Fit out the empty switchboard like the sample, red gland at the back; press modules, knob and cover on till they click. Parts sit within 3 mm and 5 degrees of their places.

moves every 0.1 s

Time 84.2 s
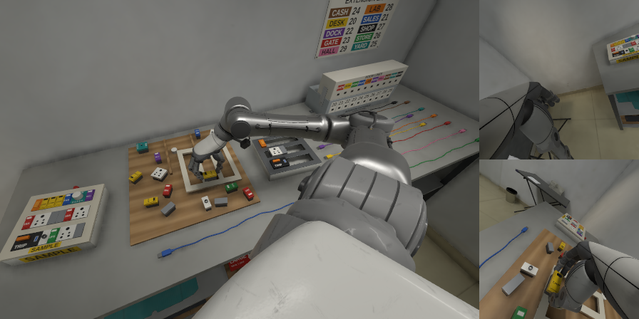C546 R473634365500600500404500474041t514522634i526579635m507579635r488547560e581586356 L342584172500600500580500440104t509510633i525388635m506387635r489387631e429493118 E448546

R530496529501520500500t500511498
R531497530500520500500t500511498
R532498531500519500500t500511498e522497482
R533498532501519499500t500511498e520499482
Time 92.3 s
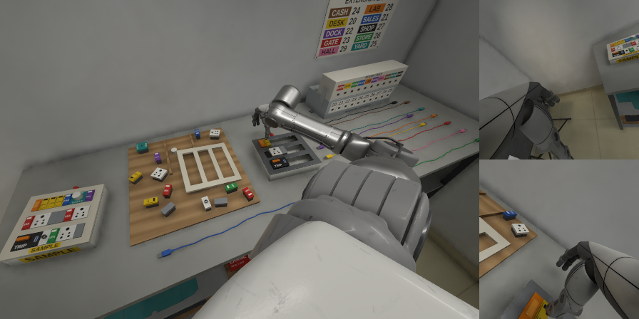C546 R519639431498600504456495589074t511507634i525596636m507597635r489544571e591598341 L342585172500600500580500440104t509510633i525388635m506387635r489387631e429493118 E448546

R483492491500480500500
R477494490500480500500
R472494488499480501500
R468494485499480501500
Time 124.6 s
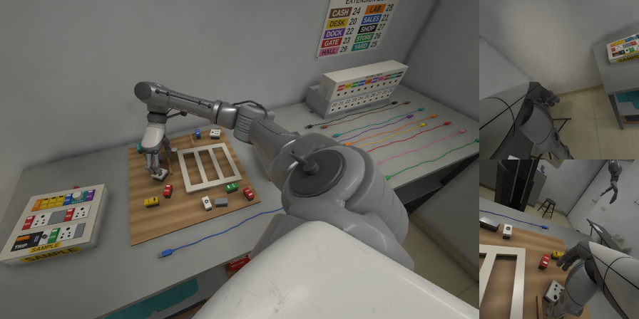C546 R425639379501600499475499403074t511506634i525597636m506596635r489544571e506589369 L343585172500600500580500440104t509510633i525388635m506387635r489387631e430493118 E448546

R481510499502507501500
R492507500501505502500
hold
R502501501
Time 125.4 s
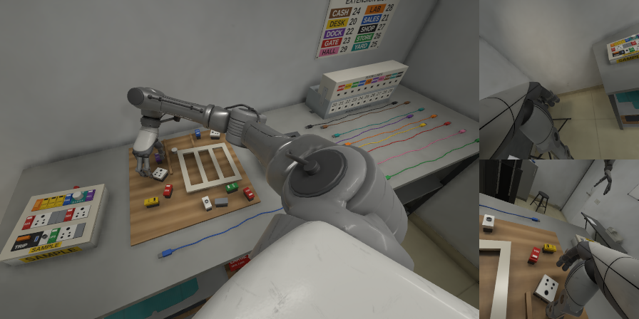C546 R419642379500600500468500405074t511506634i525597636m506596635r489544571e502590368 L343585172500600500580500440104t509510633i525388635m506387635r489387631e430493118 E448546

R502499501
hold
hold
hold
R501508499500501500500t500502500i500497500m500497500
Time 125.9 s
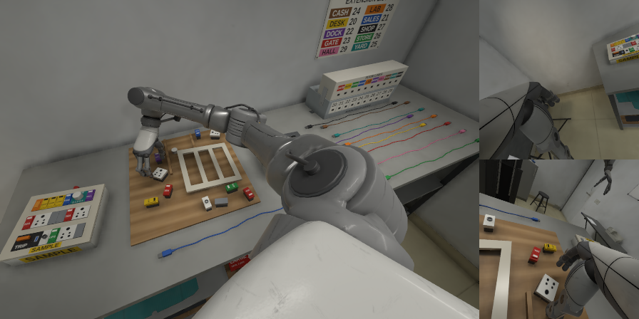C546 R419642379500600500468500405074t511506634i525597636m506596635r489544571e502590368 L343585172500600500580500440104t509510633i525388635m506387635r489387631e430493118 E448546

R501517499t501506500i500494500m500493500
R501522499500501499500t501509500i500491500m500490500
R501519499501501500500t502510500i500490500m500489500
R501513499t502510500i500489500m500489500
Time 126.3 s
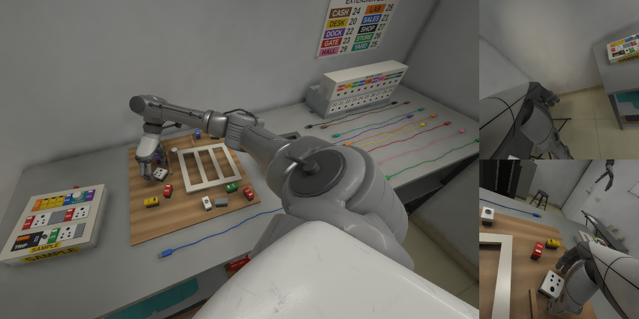C546 R419650379501600500466500406056t513515634i525587636m506586635r489544571e501593366 L343585172500600500580500440104t509510633i525388635m506387635r489387631e430493118 E447546

R502508500t502510500i500489500m500495500
R502503500500500500500t500503500i500495500m500495500
Rt500498500i500499500m500499500
Rt500502499i500498499m500497499
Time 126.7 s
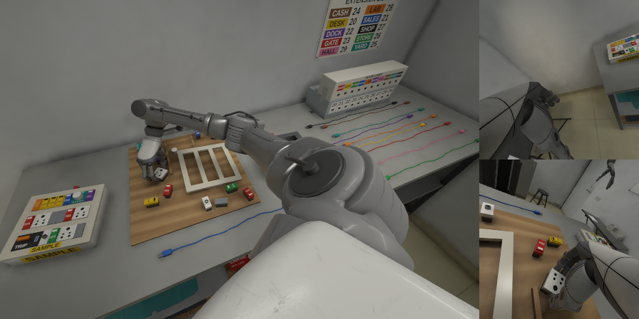C546 R419652379500600500466501406043t513520634i525579636m506579636r489544571e501594366 L343585172500600500580500440104t509510633i525388635m506387635r489387631e430493118 E448546

Rt500509499i500496499m500497499r500500497
Rt501512498i500495499m500496499
Rt501511498r500500497
Rt501511498i499493499m500494499r500500497
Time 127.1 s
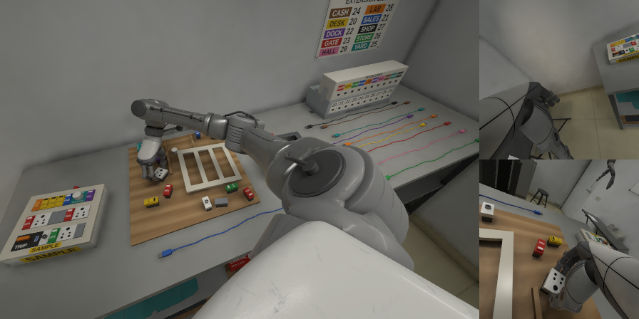C546 R419652379500600501466501406041t514522634i526578635m506579635r489544568e501594365 L343585172500600500580500440104t509510633i525388635m506387635r489387631e430493118 E448546

Rt500511498r500500497
R501497500t500511498r500500497
R501489500t501511498r500501497
R502478500t501511498r500501497
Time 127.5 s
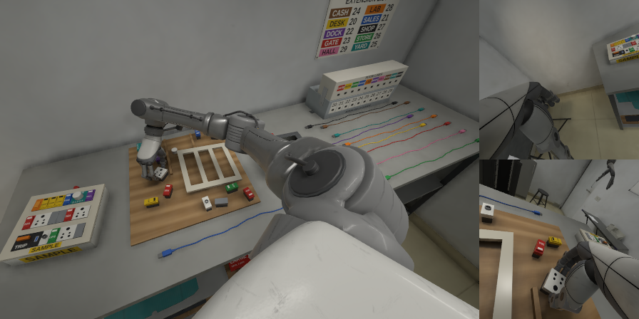C546 R419651379500600501466501406040t514521634i525578635m507578635r489544564e501594366 L343585172500600500580500440104t509510633i525388635m506387635r489387631e430493118 E448546

R507469500500497500500t501511498r500501497
R514465501500494500500t501511498
R531471503500492500500t501511498r500501498
R547480505499491500500t501511498e536490512
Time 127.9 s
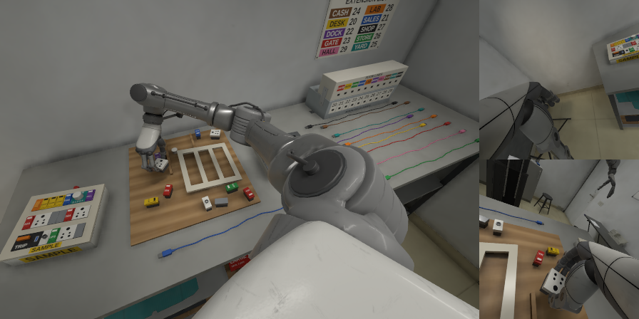C546 R425638380500600501473501404040t514521634i525578635m506578635r489545561e507589369 L343585172500600500580500440104t509510633i525388635m506387635r489387631e430493118 E447546

R557489507499491500500t501511498r500501499
R559491508499492500500t501511498
R559494507499493499500t501511498
R558495506499494499500t501511498
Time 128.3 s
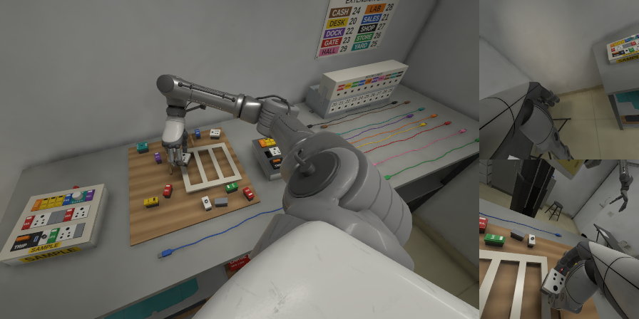C546 R447634382500600501484501401040t514521634i525578635m506578635r489546560e526586373 L343584172500600500580500440104t509510633i525388635m506387635r489387631e430493118 E448546

R559496506499494499500t501511498
R559496507499494499500t501511498
R559497507500495499500t501511498
R559497507500495500500t500511498
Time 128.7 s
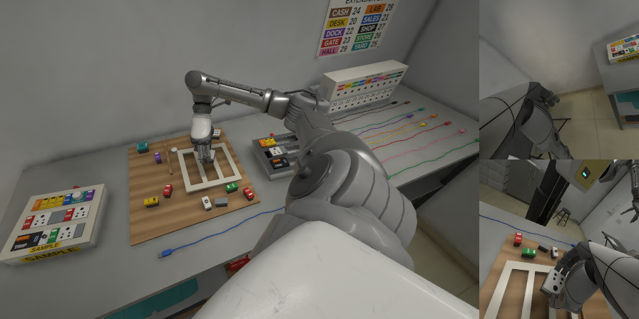C546 R471633385500600501492501400040t514521634i525578635m506578635r489546560e546581372 L342585172500600500580500440104t509510633i525388635m506387635r489387631e430493118 E448546

R559498506499495500500t500511498
R559498506499495499500t500511498
R559499506499495499500t500511498e537476492
R559499507500495499500t500511498
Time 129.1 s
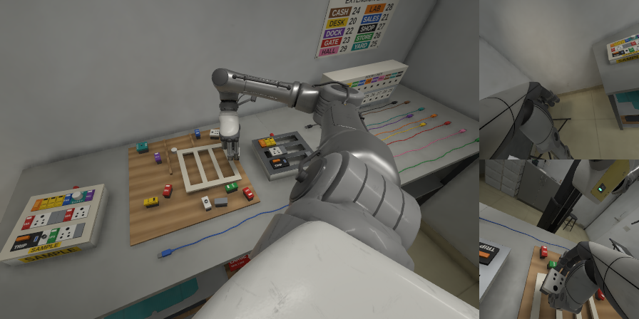C546 R494632388500600500499500400040t514521634i525578635m506578635r489546560e563573369 L342585172500600500580500440104t509510633i525388635m506387635r489387631e430493118 E448546

R559499507500495499500t500511498
R558499506500495499500t500511498
R557500506500495500500t500511498
R557500506500494500500t500511498
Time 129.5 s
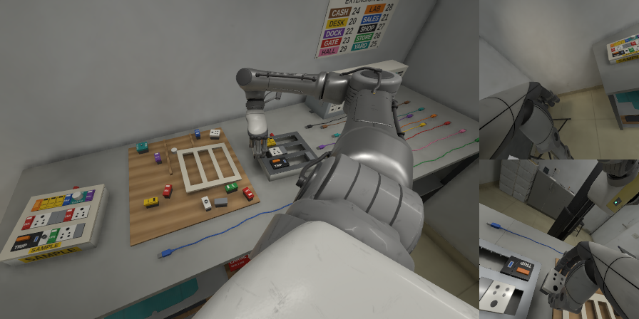C546 R518633391499600501506501400040t514521634i525578635m506578635r489546560e577562364 L342585172500600500580500440104t509510633i525388635m506387635r489387631e429493118 E448546

R558500506500494499500t500511498
R558501506500494499500t500511498
R558502505500494499500t500511498
R557502505500493499500t500511498
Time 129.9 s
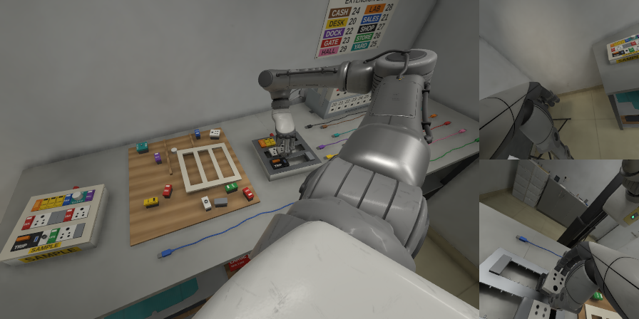C546 R541633394499600500515500401040t514521634i525578635m506578635r489546560e585549359 L342585172500600500580500440104t509510633i525388635m506387635r489387631e429493118 E448546

R551503505500492499500t500511498e505477494
R544505504500491499500t500511498e502482496
R530505503500492499500t500511498i500494499
R516504501500493499500t500511498
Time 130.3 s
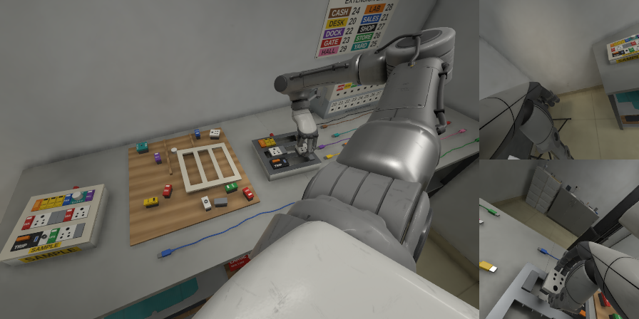C546 R559635397500600500526500403040t514521634i526578635m507578635r489546560e587542357 L342585172500600500580500440104t509510633i525388635m506387635r489387631e429493118 E448546

R506503499t500511498
Rt500511498
R500499499t500511498
R500498499501500500500t500511498
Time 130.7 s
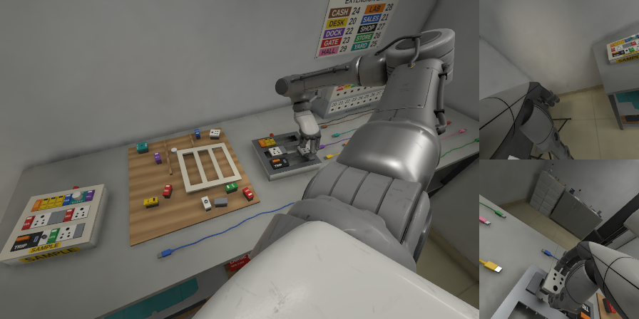C546 R560636397500600500529500404040t514521634i526578635m507578635r489546560e587543357 L342585172500600500580500440104t509510633i525388635m506387635r489387631e429493118 E448546

Rt501511498
Rt501511498
Rt501511499
Rt501511499
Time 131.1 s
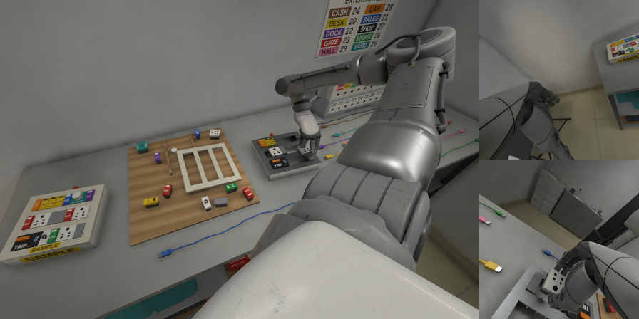C546 R560636397500600501529500404040t514521634i526578635m507578635r489546560e587542357 L342585172500600500580500440104t509510633i525388635m506387635r489387631e429493118 E448546

R500499498t501511498
Rt501512498
R500499498t501512498
Rt501511498m500494498
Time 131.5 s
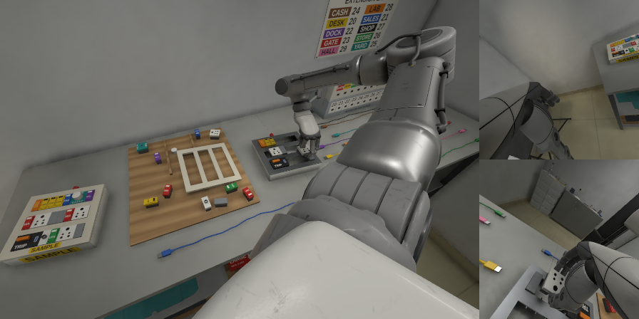C546 R560636396500600501529500404040t514521634i526578635m507578635r489546560e587542357 L342585172500600500580500440104t509510633i525388635m506387635r489387631e429493118 E448546

Rt501511498
hold
R500503499502500501500t502519496i499491498m500491497r500500501
R500510498505501502500t503528493i498486497m500487496
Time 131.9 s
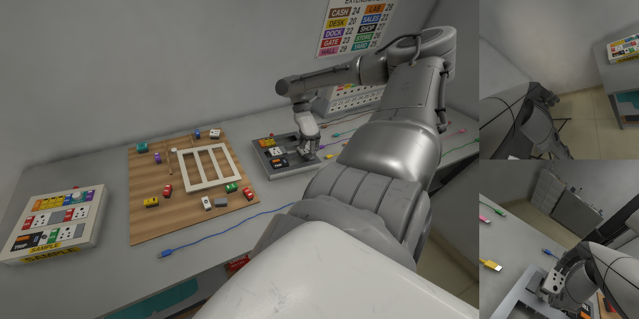C546 R560637396500600501529501404040t514521634i526577635m507578635r489546560e587541357 L342585172500600500580500440104t509510633i525388635m506387635r489387631e429493118 E448546

R501514497507501502500t503529493
R501513497507500502500t503529492i498485496m499486495
R501509497505500502500t503528493i498486497r500500499
R500505498t503526494i498487497m499487496
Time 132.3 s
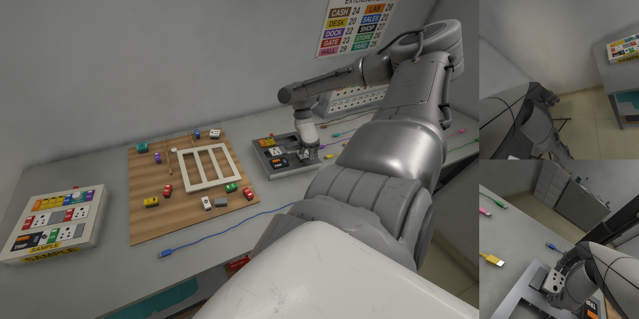C546 R560643396497599510528511405039t514522634i526577635m507577635r489546560e587539356 L342585172500600500580500440104t509510633i525388635m506387635r489387631e429493118 E448546

R500503498t502524494i499488497m499488496
R501503498t502522495i499489498m500489497
R502504499498500499500t502520496i499490498m500490497
R501505501495500498500t502519496m500491497
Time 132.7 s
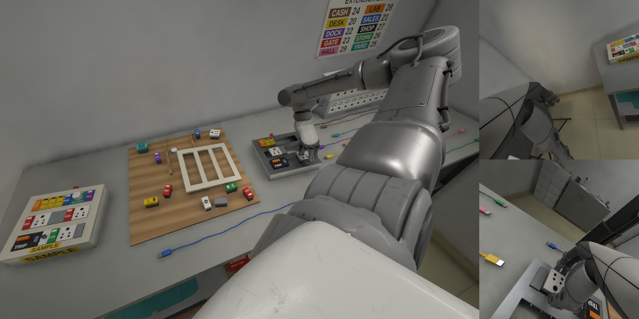C546 R560644396498600508528509404040t514521634i526577635m507577635r489546560e588541356 L342585172500600500580500440104t509510633i525388635m506387635r489387631e429493118 E448546

R499507502493500498500t502518496i499491498
R499508502493500498500t502517497m499492498
R500508501495500499500t502518497
Rt503525495i499489498m500489497
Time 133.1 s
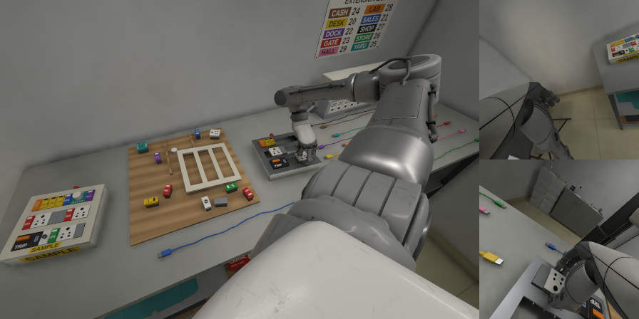C546 R560646397500600500528500404040t514521634i526577635m506577635r489546560e588553357 L342585172500600500580500440104t509510633i525388635m506387635r489387631e429493118 E448546

Rt503527493i499488497m500488496
Rt503526493
Rt503524494
R500501500t501512498i499494499m500494498
R500499501t500500501i500500501m500499500
R500498501t500499500i500501500m500501500
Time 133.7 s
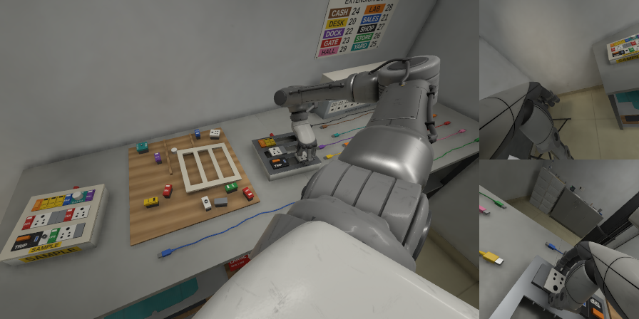C546 R560646397500600500528500404041t514521634i526578636m507578635r489546560e588554358 L342585172500600500580500440104t509510633i525388635m506387635r489387631e429493118 E448546

R500497501
R500491501t500499500i500500499
R500482500500500500500t500499500i499500500m500500499
R503480494499500499500t499495500i500504500m500504500r500500501
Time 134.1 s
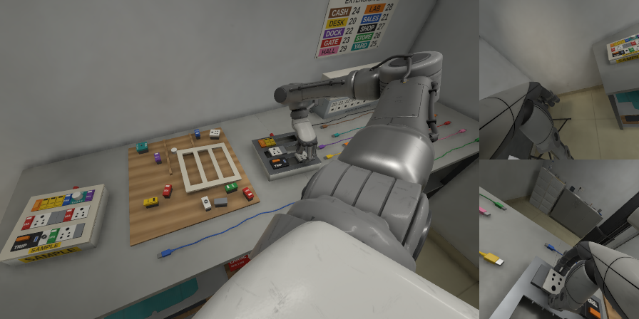C546 R559644397500600500528500404044t513520634i526580635m507580635r489546560e588551357 L342585172500600500580500440104t509510633i525388635m506387635r489387631e429493118 E448546

R508486482497500499500t499493500i500509500m500509500r500498505
R511494475496500499500t499491500i500511500m500511501r500497507
R512499474t498490500i500511500m500511500r500498507
R509502479498500500500t499492500i500509500m500509500r500499506
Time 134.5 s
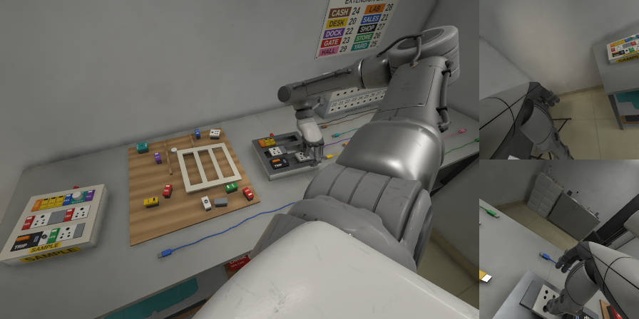C546 R563640389501600496528496404065t512510634i526591635m507591636r489543567e588540356 L342585172500600500580500440104t509510633i525388635m506387635r489387631e429493118 E448546

R506504487r500500504
R503506493
R502508498
R501510499
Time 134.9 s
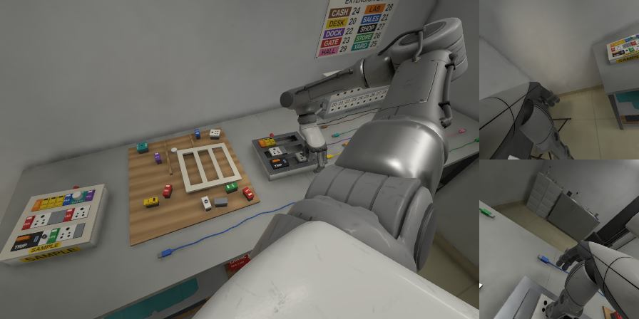C546 R565643386501600495528495404075t511505634i526597635m507597635r489543571e588539356 L342585172500600500580500440104t509510633i525388635m506387635r489387631e429493118 E448546

R501511499
R501515498
R501518499
R501519499
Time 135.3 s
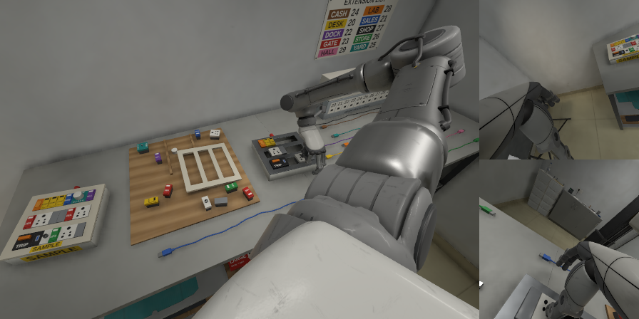C546 R564645387501600498528498404075t511506634i526597635m507597635r489543571e589542357 L342585173500600500580500440104t509510633i525388635m506387635r489387631e429493120 E448546

hold
hold
hold
R502504499i500499500m500499500
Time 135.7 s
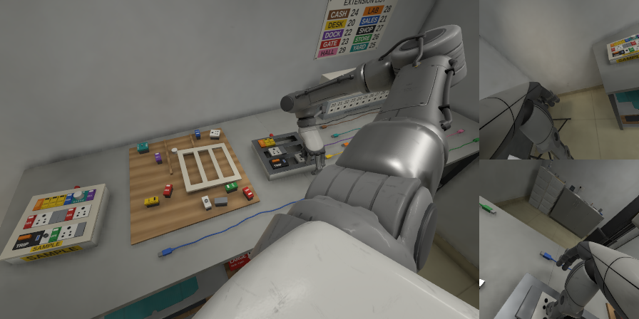C546 R564645388500600501528501404073t512507633i526597635m507597635r489543571e589541357 L342585173500600500580500440104t509510633i525388635m506387635r489387631e429493120 E448546

R502494499
R501487500494504499500
R498483499496510499500
R495484498498515499500t500501500
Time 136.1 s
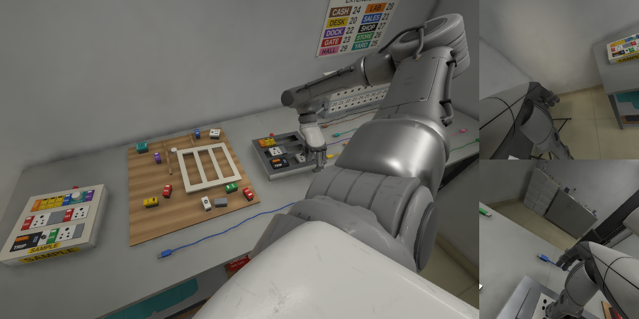C546 R564641386501600496522496402075t511505634i526596635m507596635r489543571e587536355 L342584172500600500580500440104t509510633i525388635m506387635r489387631e429493117 E448546

R491489498499518500500
R486493501500519500500
R481495503500520500500
R477496505500520500500
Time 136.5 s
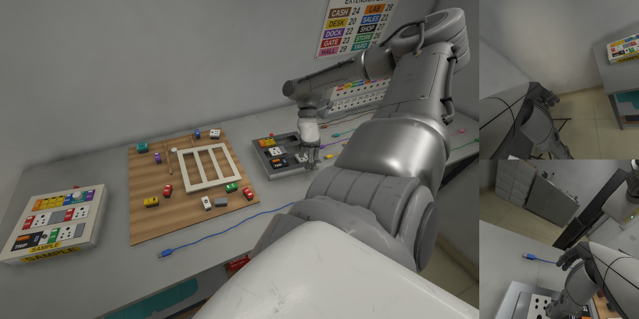C546 R558638387500600496495496400074t511506634i526596635m507596635r489543571e586535356 L342585172500600500580500440104t509510633i525388635m506387635r489387631e429493118 E448546

R473496505500520500500
R468495505501520501500
R465495505501520501500
R462496506500520500500
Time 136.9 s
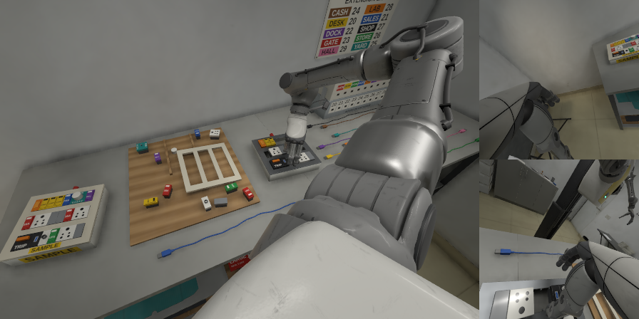C546 R546637389499600496467496406074t511506634i526596635m507596635r489543571e587538356 L342585172500600500580500440104t509510633i525388635m506387635r489387631e429493118 E448546

R458497507500520500500
R456497508501519501500
R453497508501519501500
R450497508501520501500e495515505
